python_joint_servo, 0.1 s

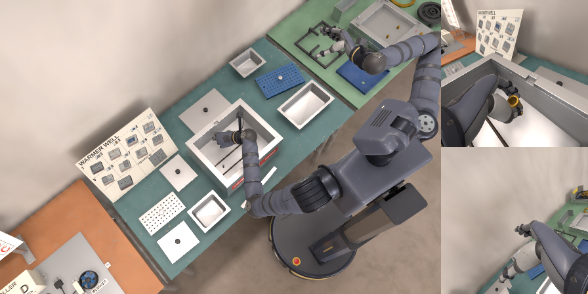R joints 102 52 -69 137 -132 91 -34, 505 -125 641, 65 61 -45, 70 -71 5, 96, tips 15 -12 123, 21 106 124, 4 106 125, -13 107 122, -28 104 102. L joints 17 24 -31 91 -14 -75 113, 594 272 126, 47 -17 -87, -33 -94 0, 18, tips 15 -29 124, 23 -59 125, 5 -65 126, -10 -43 56, -22 -42 51. Torso joints 872. Base. Camera -76 589 1737, 35 -16 -92, -51 -86 -5
right.servo_j([1.775, 0.902, -1.201, 2.388, -2.312, 1.596, -0.599])
right.gripper.move(0.096)
right.move_thumb(0.015, -0.012, 0.123)
right.move_index(0.021, 0.106, 0.124)
right.move_middle(0.004, 0.106, 0.125)
right.move_ring(-0.013, 0.107, 0.122)
right.move_little(-0.028, 0.104, 0.102)
left.servo_j([0.297, 0.414, -0.533, 1.583, -0.241, -1.313, 1.980])
left.gripper.move(0.018)
left.move_thumb(0.015, -0.029, 0.124)
left.move_index(0.023, -0.059, 0.125)
left.move_middle(0.005, -0.065, 0.126)
left.move_ring(-0.010, -0.043, 0.056)
left.move_little(-0.022, -0.042, 0.051)
torso.move(0.872)
base.move(0.000, 0.000, 0.000)

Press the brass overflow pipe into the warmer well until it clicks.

right.servo_j([1.777, 0.901, -1.200, 2.389, -2.310, 1.597, -0.599])
left.servo_j([0.303, 0.393, -0.543, 1.542, -0.260, -1.289, 1.996])
left.gripper.move(0.003)
left.move_thumb(0.016, -0.047, 0.118)
left.move_index(0.023, -0.054, 0.123)
left.move_middle(0.005, -0.052, 0.121)
left.move_ring(-0.011, -0.042, 0.056)
left.move_little(-0.021, -0.041, 0.052)
